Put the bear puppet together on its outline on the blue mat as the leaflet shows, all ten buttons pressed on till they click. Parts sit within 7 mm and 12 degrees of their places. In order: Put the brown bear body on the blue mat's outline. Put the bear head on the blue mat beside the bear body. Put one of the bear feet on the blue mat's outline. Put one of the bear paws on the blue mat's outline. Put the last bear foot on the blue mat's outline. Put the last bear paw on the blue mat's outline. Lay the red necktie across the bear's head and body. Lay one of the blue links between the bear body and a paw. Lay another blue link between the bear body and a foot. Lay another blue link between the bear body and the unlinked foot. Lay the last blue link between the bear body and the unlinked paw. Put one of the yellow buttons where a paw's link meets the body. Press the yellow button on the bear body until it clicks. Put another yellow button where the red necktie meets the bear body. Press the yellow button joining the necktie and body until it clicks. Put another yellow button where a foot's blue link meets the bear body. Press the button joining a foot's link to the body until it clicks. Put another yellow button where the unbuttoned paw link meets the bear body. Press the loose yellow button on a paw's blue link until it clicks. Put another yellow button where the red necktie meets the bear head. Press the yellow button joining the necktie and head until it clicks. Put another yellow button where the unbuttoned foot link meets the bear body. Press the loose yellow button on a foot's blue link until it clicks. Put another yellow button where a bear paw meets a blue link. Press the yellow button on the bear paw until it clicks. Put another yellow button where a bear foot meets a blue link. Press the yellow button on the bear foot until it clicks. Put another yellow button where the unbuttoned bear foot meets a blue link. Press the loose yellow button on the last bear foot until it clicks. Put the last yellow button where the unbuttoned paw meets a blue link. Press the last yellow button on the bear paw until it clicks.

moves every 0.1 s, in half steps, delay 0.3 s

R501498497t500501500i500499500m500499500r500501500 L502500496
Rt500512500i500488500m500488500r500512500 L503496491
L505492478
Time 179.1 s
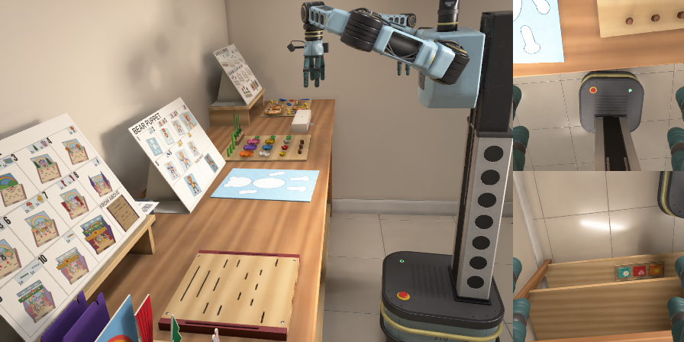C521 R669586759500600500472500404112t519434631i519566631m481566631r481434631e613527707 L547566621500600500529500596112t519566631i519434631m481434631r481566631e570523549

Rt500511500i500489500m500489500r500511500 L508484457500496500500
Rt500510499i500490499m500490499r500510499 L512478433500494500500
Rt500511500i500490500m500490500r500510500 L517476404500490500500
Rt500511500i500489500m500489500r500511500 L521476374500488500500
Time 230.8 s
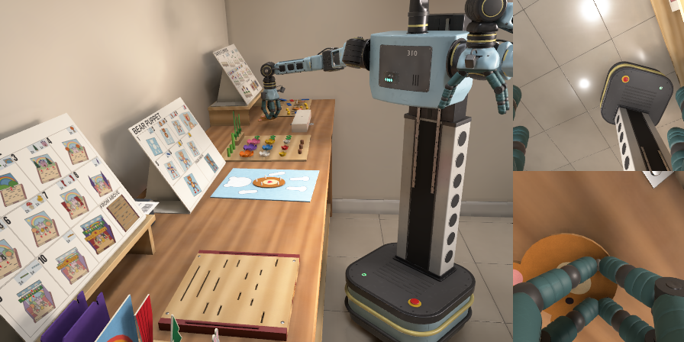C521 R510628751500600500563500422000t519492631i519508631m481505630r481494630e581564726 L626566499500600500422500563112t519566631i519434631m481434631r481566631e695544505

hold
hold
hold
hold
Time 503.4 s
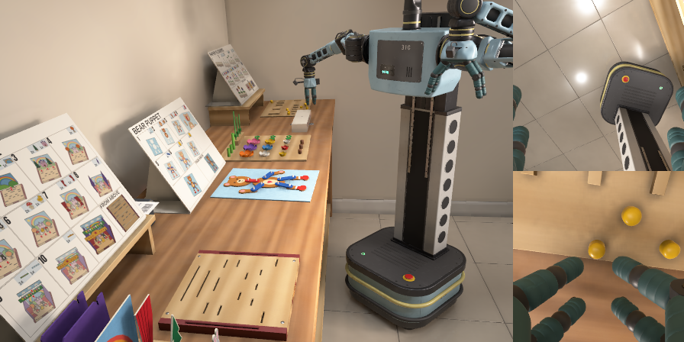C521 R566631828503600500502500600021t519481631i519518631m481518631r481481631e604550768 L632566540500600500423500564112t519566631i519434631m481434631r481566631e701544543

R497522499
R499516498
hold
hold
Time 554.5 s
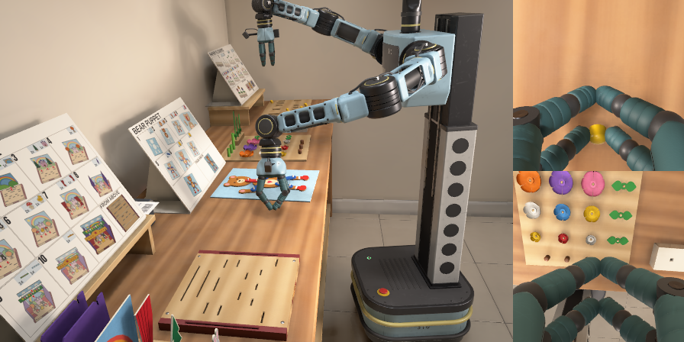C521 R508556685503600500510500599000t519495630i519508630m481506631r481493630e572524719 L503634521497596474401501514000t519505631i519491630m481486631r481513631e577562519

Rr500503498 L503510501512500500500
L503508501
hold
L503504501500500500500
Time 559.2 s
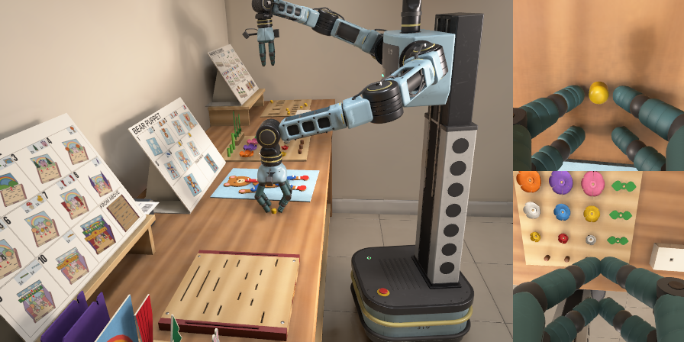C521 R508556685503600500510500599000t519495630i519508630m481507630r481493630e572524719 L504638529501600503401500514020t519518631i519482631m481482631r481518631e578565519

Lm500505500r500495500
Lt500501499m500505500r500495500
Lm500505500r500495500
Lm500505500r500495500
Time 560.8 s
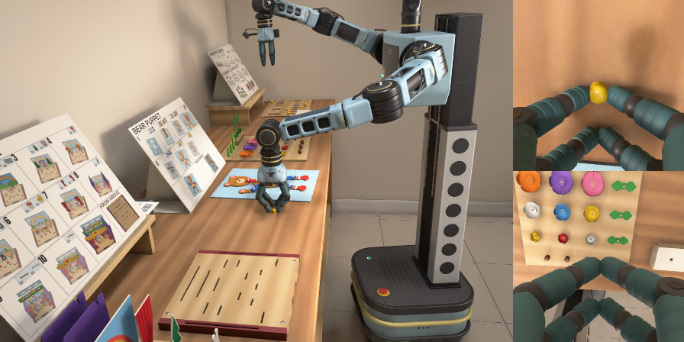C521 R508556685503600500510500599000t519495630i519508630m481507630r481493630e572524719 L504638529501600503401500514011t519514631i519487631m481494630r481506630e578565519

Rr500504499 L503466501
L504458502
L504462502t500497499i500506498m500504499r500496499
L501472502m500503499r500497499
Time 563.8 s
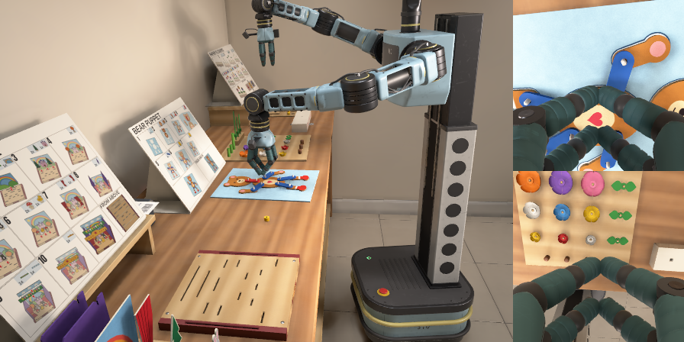C521 R508556685503600500510500599000t519495630i519508630m481507630r481494630e572523719 L497624567501600503406500535000t519506631i519494631m481494632r481506631e566561532

L506482420448490515500
L506486399435488518500t500503500i500495500
L506492384425486520500
L506496377420486520500m500499500
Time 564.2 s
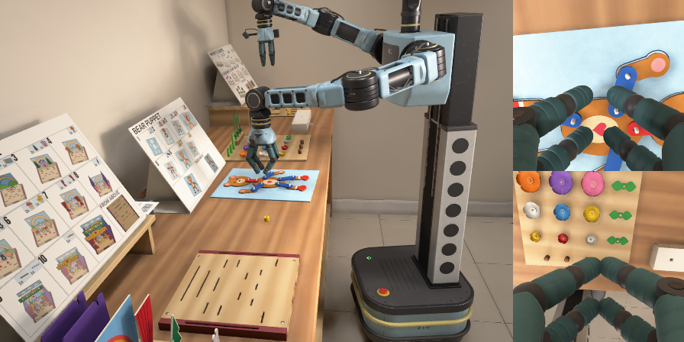C521 R508556685503600500510500599000t519495630i519508630m481507630r481494630e572523719 L498622562498600492406501533014t519516631i519486631m481486631r481514631e567559531

L504502374416486521500m500501500
L504508374416486521500m500501500
L504514384422488519500
L504518395431490518500r500499500
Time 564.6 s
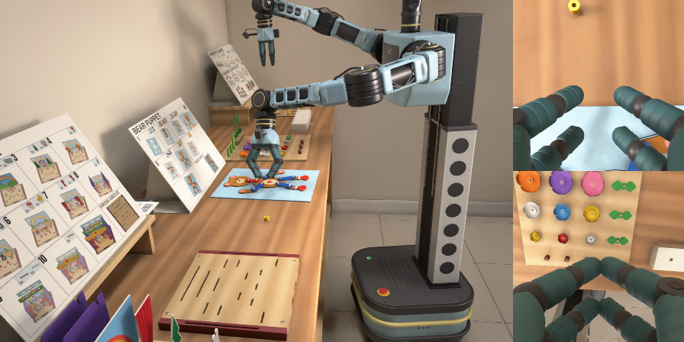C521 R508556685503600500510500599000t519495630i519508630m481507630r481494630e572523719 L498620543491589456403503525022t519519631i519481631m481480631r481519631e568556529

L506522417443492515500
L506526439457494511500
Rm500496499 L506528461472496508500
L505528478
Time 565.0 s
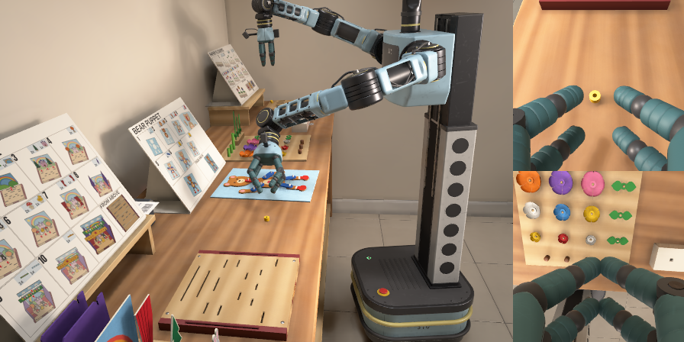C521 R508556685503600500510500599000t519495630i519508630m481507630r481494630e572523719 L499622523488562422401502517022t519519631i519481631m481481631r481520631e567559530

L505522490492500503500
hold
Rr500504498
hold
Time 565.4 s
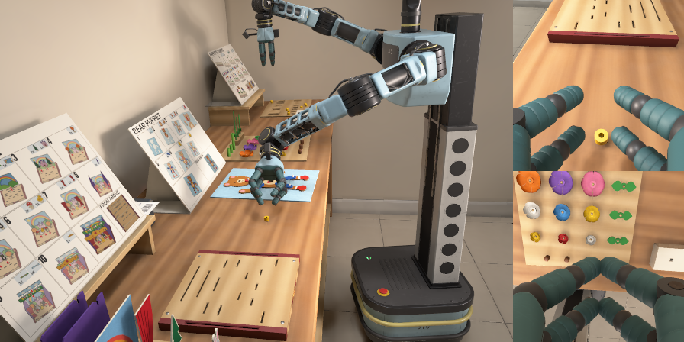C521 R508556685503600500510500599000t519495630i519508630m481507630r481493630e572523719 L499626515488545411401500514022t519519631i519481631m481481631r481519631e566563533

hold
L500508496
L495518492
L494528487
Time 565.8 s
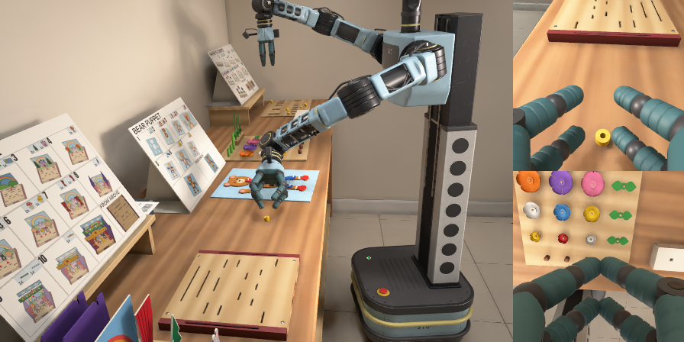C521 R508556685503600500510500599000t519495630i519508630m481507630r481494630e572523719 L499628514487544411401500514022t519519631i519481631m481481631r481519631e566565534

L494530487
L498528489500500500500
L500522493
Rm500497498 L501516494
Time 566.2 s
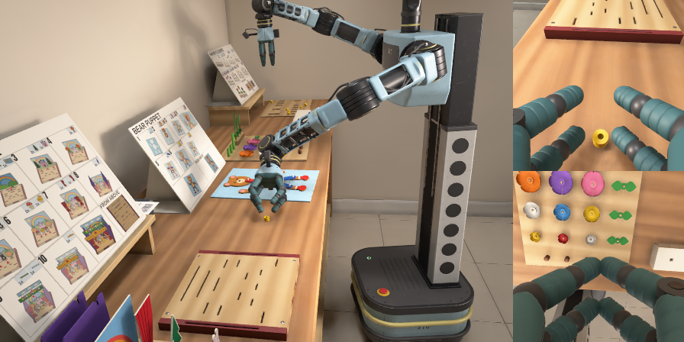C521 R508556685503600500510500599000t519495630i519508630m481507630r481494630e572523719 L498631513488544411401500514022t519519631i519481631m481481631r481519631e566566535

L502510499
hold
Rr500503499 L503502501
hold
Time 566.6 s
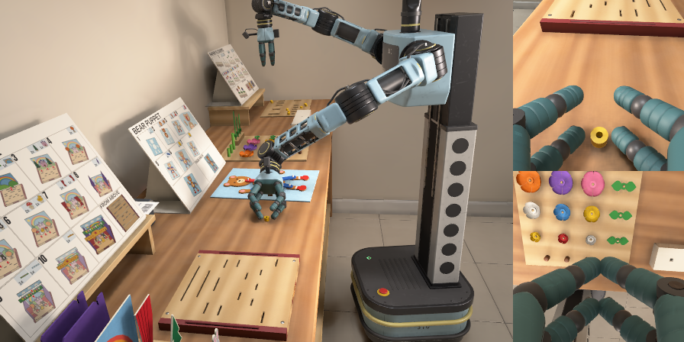C521 R508556685503600500510500599000t519495630i519508630m481507630r481494630e572523719 L498634512488543411401500513022t519519631i519481631m481481631r481519631e565569537

hold
Lt500496500i500505500m500505500r500495500
hold
L502500499t500496500m500505500r500495500
Lt500496500i500505500m500505500r500495500
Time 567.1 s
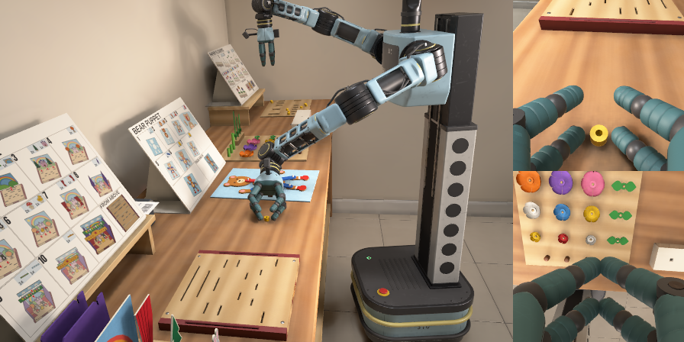C521 R508556685503600500510500599000t519495630i519508630m481507630r481494630e572523719 L498635512488544411401500514022t519519631i519481631m481481631r481519631e565569538

Lt500496500i500505500m500505500r500495500
L503498501t500496500m500500499r500501500
Lt500496500i500505500m500500499r500501499
Lt500496500i500505500
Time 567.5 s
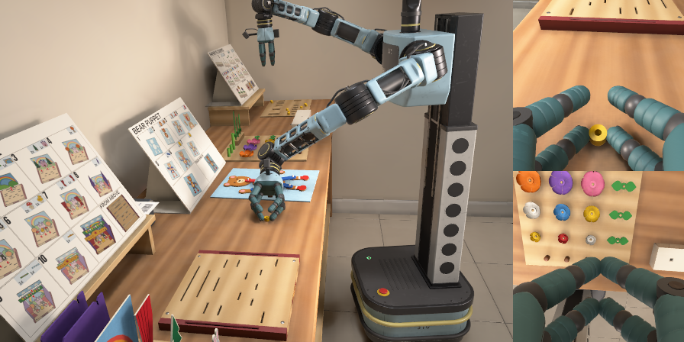C521 R508556685503600500510500599000t519495630i519508630m481507630r481494630e572523719 L498635511488544411401500514011t519514631i519487631m481486632r481514631e565569538

Lt500496500
Lt500496500i500505500
Lt500496500i500503500
Lt500499499i500504498m500504499r500496499
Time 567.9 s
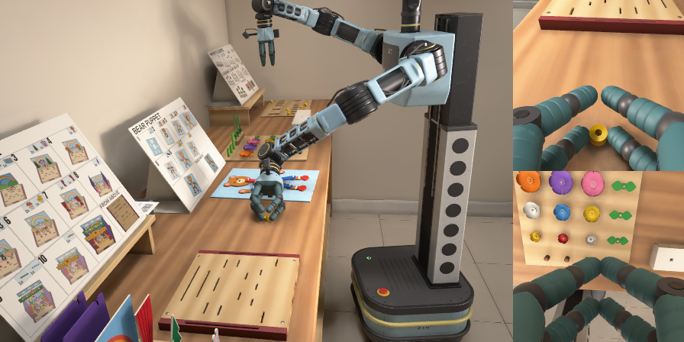C521 R508556685503600500510500599000t519495630i519508630m481507630r481494630e572523719 L498635512488544411401500514000t519509631i519492631m481486631r481515631e565569538

Lt500499498i500504497m500505498r500495498
Lt500497498i500506497m500506498r500494498
Lr500495499
Lr500495499
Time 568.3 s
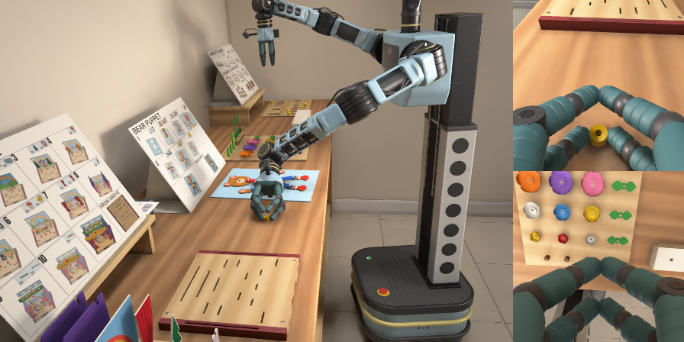C521 R508556685503600500510500599000t519495630i519508630m481507630r481494630e572523719 L498635512488544411401500514000t519507631i519494631m481486631r481515631e565569538

hold
hold
Rm500496499
Lt500497499
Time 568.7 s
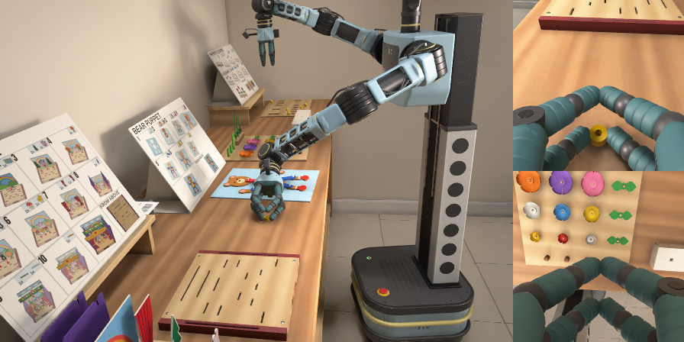C521 R508556685503600500510500599000t519495630i519508630m481507630r481494630e572523719 L498635512488544411401500514000t519507630i519494631m481487631r481514631e565569538

L503496501
L503494501
L503490501t500498499i500504498
L503488501
L503486501
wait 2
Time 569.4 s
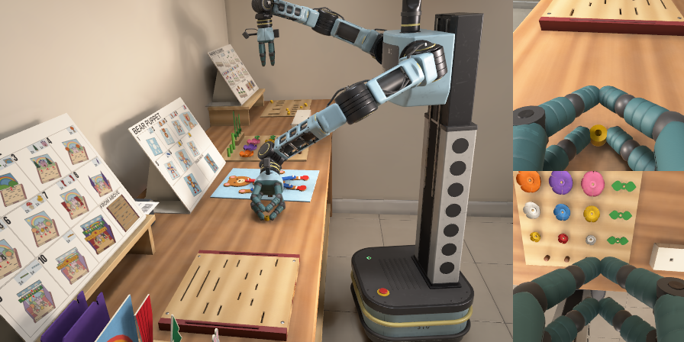C521 R508556685503600500510500599000t519495630i519508630m481507630r481493630e572523719 L498635512488543411401500514000t519507630i519494631m481487631r481514631e565569538

hold
hold
L503496501504500500500
L502492503512500500500
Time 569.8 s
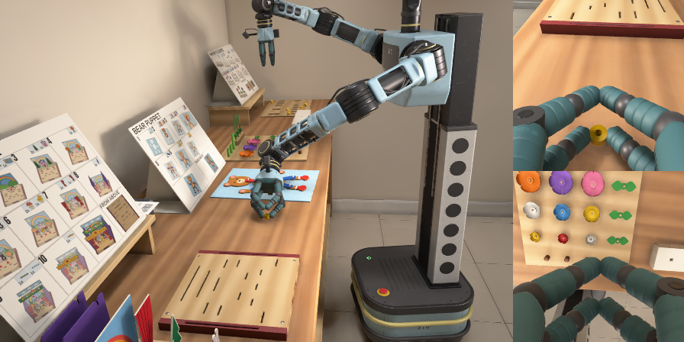C521 R508556685503600500510500599000t519495630i519508630m481507630r481493630e572523719 L498633512488544411401500514000t519507630i519494631m481487631r481514631e565568537

L504492507524500497500
L508494509534500494500
L509494511546500494500
L509494513555500493500t500498499
L510496515559500493500
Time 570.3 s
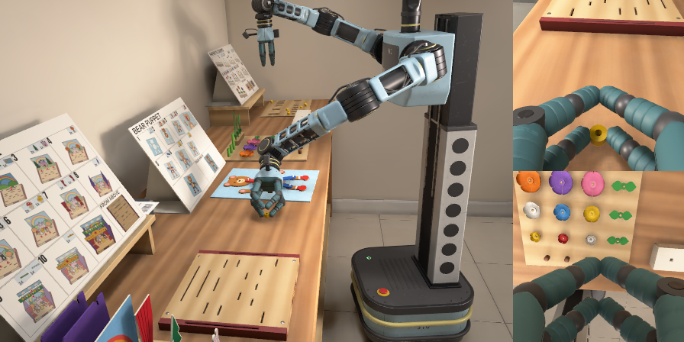C521 R508556685503600500510500599000t519495630i519508630m481507630r481493630e572523719 L498633512488548413401500514000t519507630i519494631m481487631r481514631e566567535

L508496516563500490500
L508498516563500490500
L508500516563500490500
L508502516561500492500
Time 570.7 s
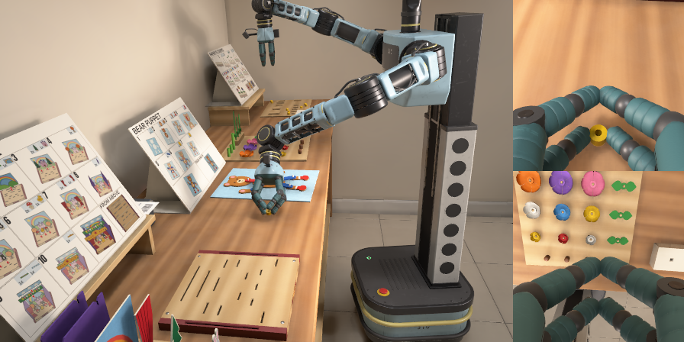C521 R508556685503600500510500599000t519495630i519508630m481507630r481493630e572523719 L499633514490570430401500514000t519507630i519494630m481487631r481514631e570562527

L509504518562500493500
L509506518559500493500
L510508515555500493500
L509510513544500495500i500503499
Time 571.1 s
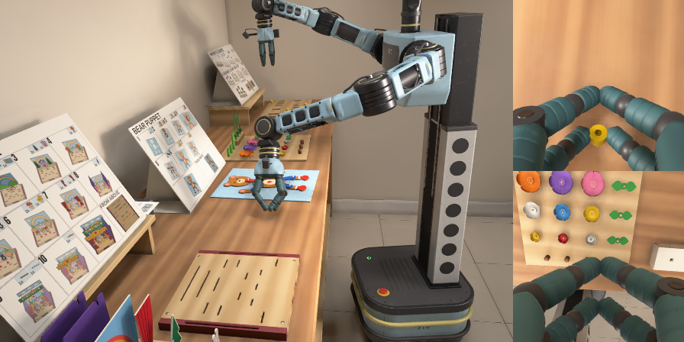C521 R508556685503600500510500599000t519495630i519508630m481507630r481493630e572523719 L500634518495590457401501514000t519507630i519494630m481487631r481514631e574561521

L506510510534500497500
L504510507522500498500
L503508505513500499500t500499499i500503498
L502508503506500498500
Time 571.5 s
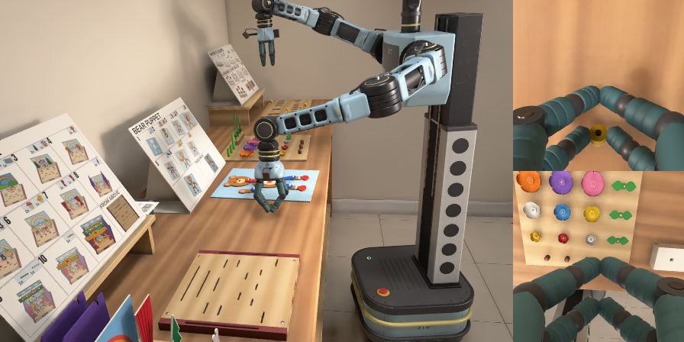C521 R508556684503600500510500599000t519495630i519508630m481507630r481493630e572523719 L502635521498599487401500514000t519507630i519494630m481487631r481514631e577562519

L504506502
L503504501
L503502501t500498500i500503499
L503502501
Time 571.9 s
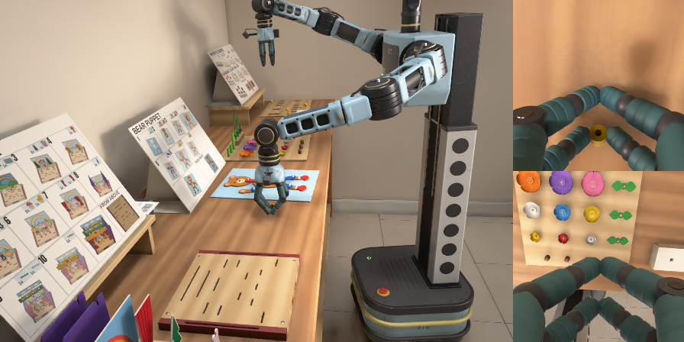C521 R508556684503600500510500599000t519495630i519508630m481507630r481493630e572523719 L502637522499600497401500514000t519508630i519494630m481487631r481514631e577563519

hold
hold
hold
hold
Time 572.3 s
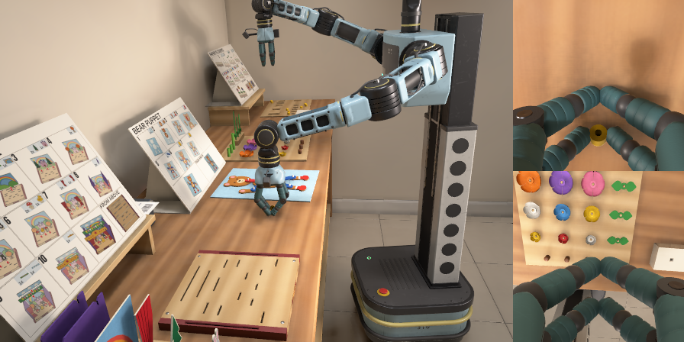C521 R508556684503600500510500599000t519495630i519508630m481507630r481493630e572523719 L502638522500600497401500514000t519508630i519494630m481487631r481514631e577563520

L502500499t500502500i500499500m500502499r500498499
Lt500508500i500491500m500497500r500502500
Lt500512500i500486500m500494500r500505500
L503498501t500511501i500487501m500494501r500506501
L503496501r500505500
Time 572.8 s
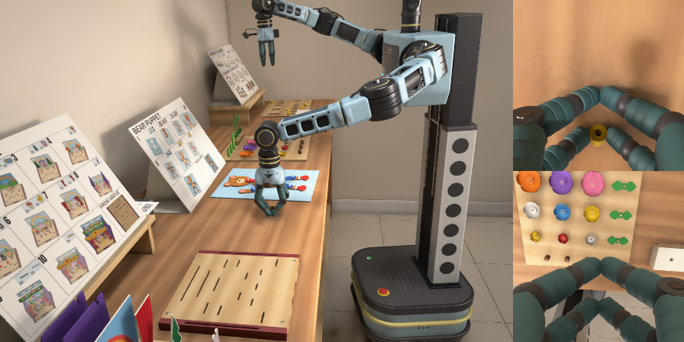C521 R508556685503600500510500599000t519495630i519508630m481507630r481493630e572523719 L502638522500600497401500514000t519508631i519493630m481486631r481514631e577563520

Lt500502500m500498500r500502500
Li500499500
L503496501
hold
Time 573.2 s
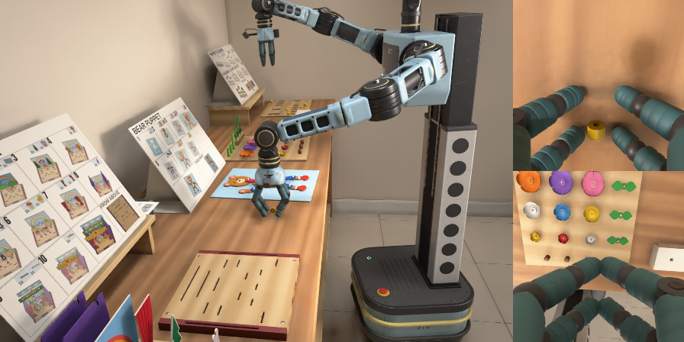C521 R508556684503600500510500599000t519495630i519508630m481507630r481493630e572523719 L502638522500600497401500514023t519520631i519481631m481481631r481519631e577563520

L502494503496500500500
L502494503489500502500
L502492506477500505500
L504492507466500506500
L504490509455500508500
